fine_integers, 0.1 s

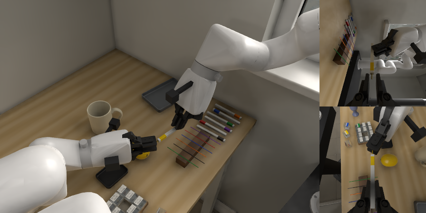R 494 -106 938, 0 50 -87, 100 0 0, 9. L 503 10 915, -49 -87 0, 0 0 100, 14. Camera 146 289 1511, 53 -48 -70, -66 -75 2
49438,-10631,93786,-19223,-19321,-5187,858,50304,977,91478,15354,-4071,-4004,1375

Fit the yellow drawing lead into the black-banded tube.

49422,-10636,93795,-19223,-19321,-5190,0,50295,472,91472,15359,-4071,-4000,1375
